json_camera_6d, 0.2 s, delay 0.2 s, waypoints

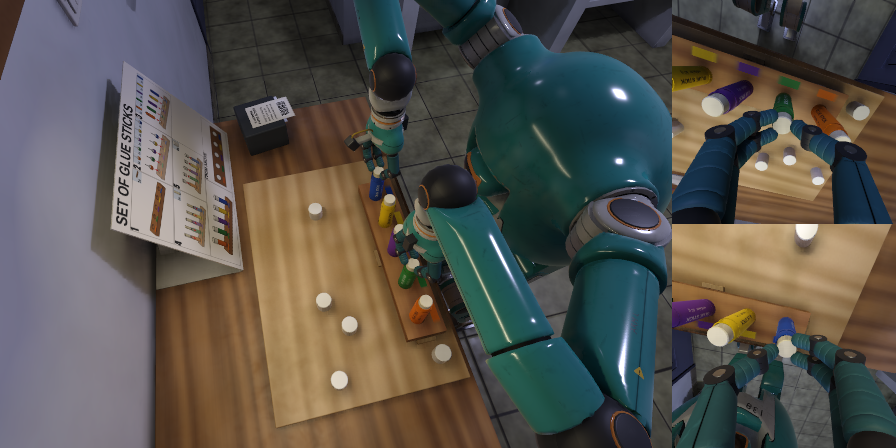R 95 -118 797, 2 50 87, -48 -76 44, 13, tips 0 -14 145, 12 16 146, -12 15 146. L 146 72 690, 0 49 87, 47 77 -43, 13, tips 0 16 145, 12 -14 147, -12 -14 146. Base. Camera 780, -1 -49 -87
{"right": {"position": [0.095, -0.118, 0.797], "rotation": [-0.878, 0.423, -0.224, -0.479, -0.758, 0.443], "gripper": 0.013, "thumb": [0.000, -0.014, 0.145], "index": [0.012, 0.016, 0.146], "middle": [-0.012, 0.015, 0.146]}, "left": {"position": [0.146, 0.072, 0.690], "rotation": [0.882, -0.413, 0.228, 0.472, 0.770, -0.429], "gripper": 0.013, "thumb": [0.000, 0.016, 0.145], "index": [0.012, -0.014, 0.147], "middle": [-0.012, -0.014, 0.146]}, "base": [0.000, 0.000, 0.000]}

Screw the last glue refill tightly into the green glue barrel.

{"right": {"position": [0.094, -0.118, 0.796], "rotation": [-0.875, 0.429, -0.224, -0.483, -0.756, 0.441], "gripper": 0.014, "thumb": [0.000, -0.016, 0.145], "index": [0.012, 0.018, 0.146], "middle": [-0.012, 0.016, 0.146]}, "left": {"position": [0.146, 0.072, 0.689], "rotation": [0.879, -0.418, 0.229, 0.477, 0.766, -0.430], "gripper": 0.014, "thumb": [0.000, 0.017, 0.145], "index": [0.012, -0.016, 0.147], "middle": [-0.012, -0.016, 0.146]}, "base": [0.000, -0.001, 0.000]}
